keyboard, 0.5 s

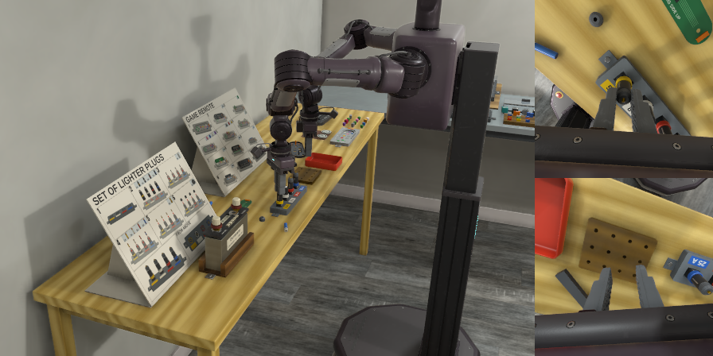R 153 754 1990, 0 100 0, 3 0 -100, 28. L 46 784 1723, 0 100 0, -39 0 92, 17. Base. Camera 1661, 0 40 92, 100 -1 0

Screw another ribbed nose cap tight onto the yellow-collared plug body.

L> s1 e4 z15
